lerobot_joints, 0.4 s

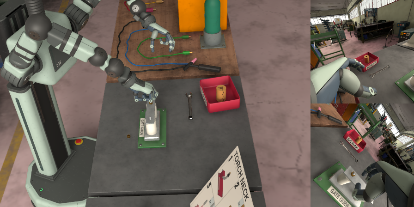R joints 148 4 15 102 2 -11 -17, 564 -94 119, 0 0 -100, 92 40 0, 14, tips 14 21 91, 14 58 92, 5 37 62, -9 34 55. L joints 150 49 44 123 39 8 16, 524 155 188, 22 -60 -77, -93 -36 1, 60, tips 13 -3 104, 20 -75 106, 5 -76 106, -9 -34 55. Torso joints 641. Base. Camera 1237 -1260 1247, -36 67 -65, 91 41 -8
{"right_j1.pos": 148.1, "right_j2.pos": 3.5, "right_j3.pos": 15.3, "right_j4.pos": 101.8, "right_j5.pos": 1.6, "right_j6.pos": -11.5, "right_j7.pos": -16.5, "right_grip.pos": 17, "right_thumb_x.pos": 14.3, "right_thumb_y.pos": 21.0, "right_thumb_z.pos": 90.8, "right_index_x.pos": 14.2, "right_index_y.pos": 57.9, "right_index_z.pos": 91.6, "right_middle_x.pos": 5.3, "right_middle_y.pos": 36.5, "right_middle_z.pos": 62.1, "right_ring_x.pos": -8.6, "right_ring_y.pos": 33.9, "right_ring_z.pos": 55.3, "left_j1.pos": 149.6, "left_j2.pos": 48.6, "left_j3.pos": 44.4, "left_j4.pos": 122.6, "left_j5.pos": 39.2, "left_j6.pos": 7.8, "left_j7.pos": 16.0, "left_grip.pos": 74, "left_thumb_x.pos": 12.8, "left_thumb_y.pos": -3.2, "left_thumb_z.pos": 104.4, "left_index_x.pos": 19.5, "left_index_y.pos": -75.2, "left_index_z.pos": 105.5, "left_middle_x.pos": 5.2, "left_middle_y.pos": -75.8, "left_middle_z.pos": 105.7, "left_ring_x.pos": -8.7, "left_ring_y.pos": -34.1, "left_ring_z.pos": 55.1, "t1.pos": 640.9, "forward.pos": 0.0, "left.pos": 0.0, "turn_left.pos": 0.0}

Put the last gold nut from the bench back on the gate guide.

{"right_j1.pos": 152.8, "right_j2.pos": 13.9, "right_j3.pos": 5.5, "right_j4.pos": 111.7, "right_j5.pos": -3.9, "right_j6.pos": -9.1, "right_j7.pos": -30.5, "right_grip.pos": 17, "right_thumb_x.pos": 14.3, "right_thumb_y.pos": 20.9, "right_thumb_z.pos": 90.8, "right_index_x.pos": 14.2, "right_index_y.pos": 57.8, "right_index_z.pos": 91.7, "right_middle_x.pos": 5.1, "right_middle_y.pos": 36.2, "right_middle_z.pos": 62.0, "right_ring_x.pos": -8.6, "right_ring_y.pos": 33.4, "right_ring_z.pos": 54.9, "left_j1.pos": 149.5, "left_j2.pos": 48.6, "left_j3.pos": 44.4, "left_j4.pos": 122.4, "left_j5.pos": 39.1, "left_j6.pos": 7.7, "left_j7.pos": 15.9, "left_grip.pos": 74, "left_thumb_x.pos": 12.9, "left_thumb_y.pos": -3.3, "left_thumb_z.pos": 104.5, "left_index_x.pos": 19.5, "left_index_y.pos": -75.1, "left_index_z.pos": 105.5, "left_middle_x.pos": 5.1, "left_middle_y.pos": -76.0, "left_middle_z.pos": 105.7, "left_ring_x.pos": -8.7, "left_ring_y.pos": -33.9, "left_ring_z.pos": 54.8, "t1.pos": 640.8, "forward.pos": 0.0, "left.pos": 0.0, "turn_left.pos": 0.0}
